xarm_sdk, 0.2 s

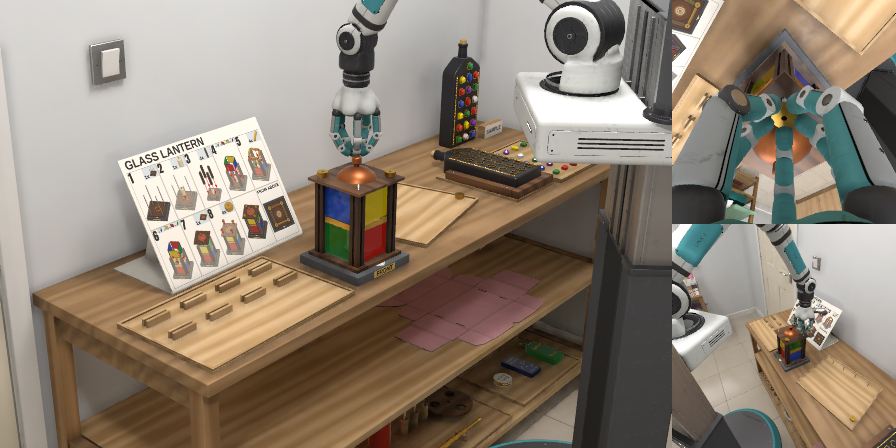R 481 -297 247, 0 0 -100, -68 74 0, 19, tips 0 -17 146, 17 -6 146, 11 14 146, -10 14 145, -17 -6 146. Base. Camera 449 1872 988, 3 -92 -39, -100 -4 1
arm.set_servo_cartesian([481.3, -296.7, 246.7, -179.9, -0.1, -137.5])
arm.set_gripper_position(102)
arm.move_thumb(0.0, -17.3, 145.6)
arm.move_index(16.8, -5.7, 145.6)
arm.move_middle(10.8, 14.1, 146.0)
arm.move_ring(-9.9, 14.2, 145.3)
arm.move_little(-17.0, -5.6, 145.5)
base.move(0.0, 0.0, 0.0)

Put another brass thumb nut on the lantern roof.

arm.set_servo_cartesian([481.3, -296.2, 241.8, -179.9, -0.1, -137.5])
arm.set_gripper_position(23)
arm.move_thumb(0.0, -10.3, 141.8)
arm.move_index(6.8, -4.4, 140.6)
arm.move_middle(3.6, 5.4, 140.1)
arm.move_ring(-5.3, 7.8, 141.1)
arm.move_little(-6.7, -1.8, 139.8)
base.move(0.0, -0.1, 0.0)
